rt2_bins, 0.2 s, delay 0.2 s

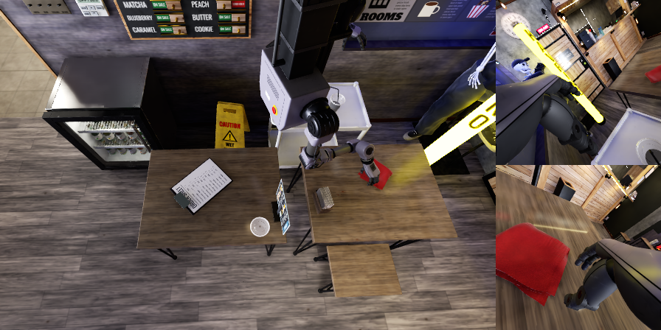R 433 -358 812, -3 -3 -100, 38 -93 1, 60, tips 15 12 124, 24 87 126, 5 87 125, -14 88 122, -36 84 110. L 579 301 1164, 26 -27 -93, -66 66 -37, 94, tips 15 8 124, 25 -101 125, 5 -102 126, -16 -101 122, -39 -98 105. Base. Camera -472 -681 2200, 17 41 -90, 93 -36 2

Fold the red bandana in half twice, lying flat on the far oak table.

0 130 133 124 127 128 116 154 128 126 128 128 127 128 128 126 128 128 127 128 128 127 128 128 128 128 128 128 128 6 128 128 128 128 128 128 128 128 128 128 128 128 128 128 128 128 128 128
